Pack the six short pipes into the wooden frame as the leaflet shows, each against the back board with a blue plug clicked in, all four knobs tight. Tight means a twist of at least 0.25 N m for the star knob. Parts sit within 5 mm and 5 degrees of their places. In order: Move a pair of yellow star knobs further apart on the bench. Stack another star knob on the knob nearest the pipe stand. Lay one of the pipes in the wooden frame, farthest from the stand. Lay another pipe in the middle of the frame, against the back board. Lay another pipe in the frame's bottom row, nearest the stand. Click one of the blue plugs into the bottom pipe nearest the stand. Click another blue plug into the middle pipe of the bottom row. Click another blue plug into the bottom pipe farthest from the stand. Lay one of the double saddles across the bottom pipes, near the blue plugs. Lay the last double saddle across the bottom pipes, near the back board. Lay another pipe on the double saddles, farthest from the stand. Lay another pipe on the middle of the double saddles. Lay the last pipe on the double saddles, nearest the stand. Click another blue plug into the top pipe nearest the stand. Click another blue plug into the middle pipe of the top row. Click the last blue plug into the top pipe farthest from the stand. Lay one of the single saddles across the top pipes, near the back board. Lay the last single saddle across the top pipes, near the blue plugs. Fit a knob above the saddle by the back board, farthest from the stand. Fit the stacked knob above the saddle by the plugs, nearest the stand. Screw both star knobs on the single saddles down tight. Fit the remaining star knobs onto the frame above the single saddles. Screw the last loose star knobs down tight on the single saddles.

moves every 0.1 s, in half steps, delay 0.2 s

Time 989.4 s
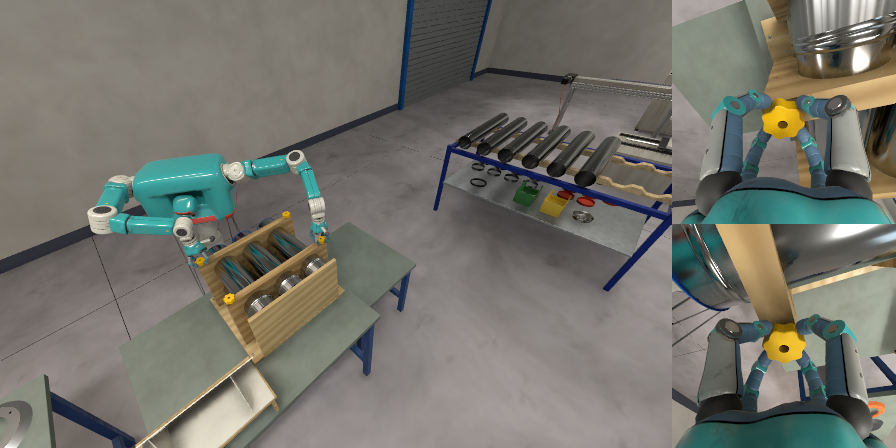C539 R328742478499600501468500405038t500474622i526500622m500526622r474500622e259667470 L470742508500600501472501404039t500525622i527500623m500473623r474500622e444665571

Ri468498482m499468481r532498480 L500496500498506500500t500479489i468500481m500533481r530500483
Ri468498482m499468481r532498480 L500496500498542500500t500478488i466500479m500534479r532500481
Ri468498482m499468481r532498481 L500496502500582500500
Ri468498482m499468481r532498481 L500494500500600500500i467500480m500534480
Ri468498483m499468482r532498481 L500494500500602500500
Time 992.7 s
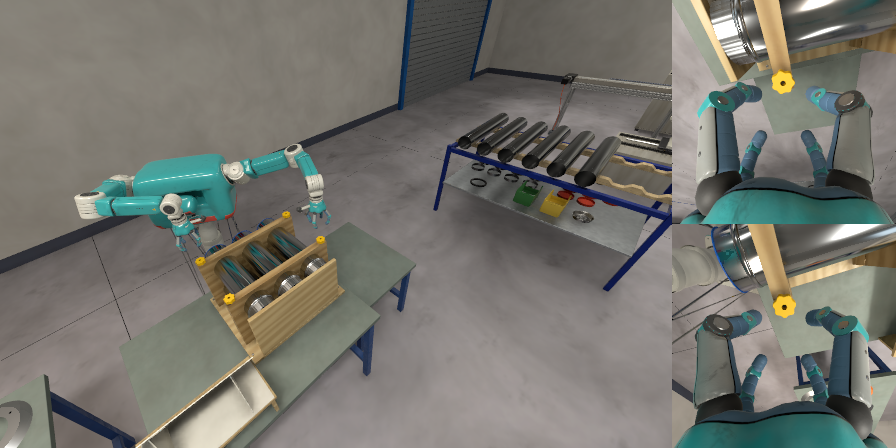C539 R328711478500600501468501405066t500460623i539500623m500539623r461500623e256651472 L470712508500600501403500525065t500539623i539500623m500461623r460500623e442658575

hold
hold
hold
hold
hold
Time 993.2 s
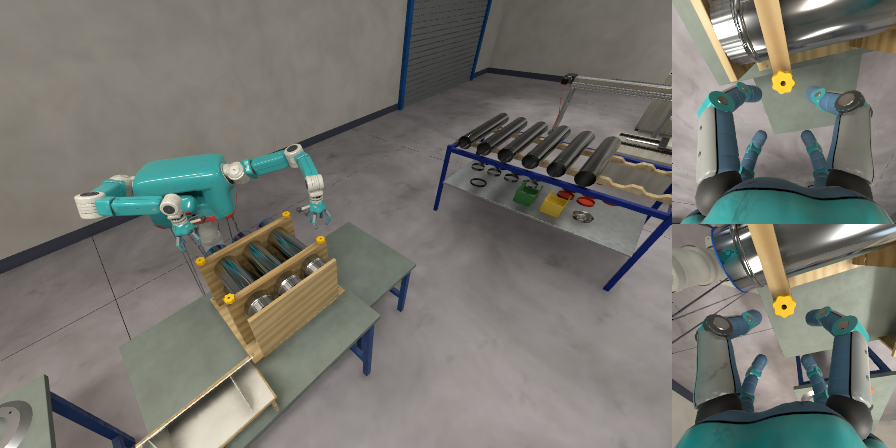C539 R328711478500600501468501405066t500460623i539500623m500539623r461500623e256651472 L470713508500600501403500525065t500539623i539500623m500461623r460500623e442658575

hold
hold
hold
hold
hold
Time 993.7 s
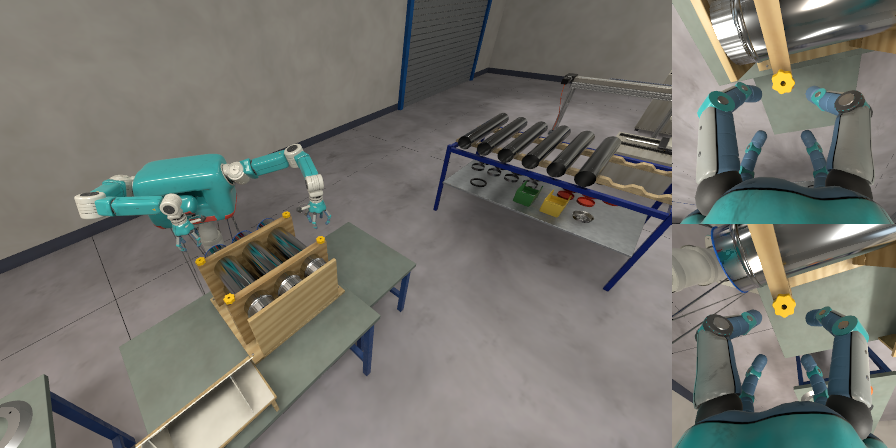C539 R328711478500600501468501405066t500460623i539500623m500539623r461500623e256651472 L470713508500600501403500525065t500539623i539500623m500461623r460500623e442658575

done
